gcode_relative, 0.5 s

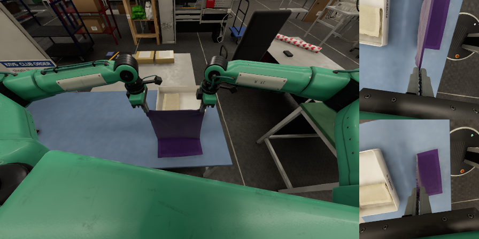R 515 -29 335, -3 7 -100, -98 -21 1, 4. L 460 235 345, 1 -7 -100, -98 -21 0, 3. Base. Head 10 55. Camera 127 14 783, 56 10 -82, 17 -98 0

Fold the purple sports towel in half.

T1 G91 G1 X33.1 Y7.7 Z-33.2 A0.0 B0.0 C0.0 S5.4
T2 G91 G1 X33.3 Y7.2 Z-33.3 A0.0 B0.0 C0.0 S5.9
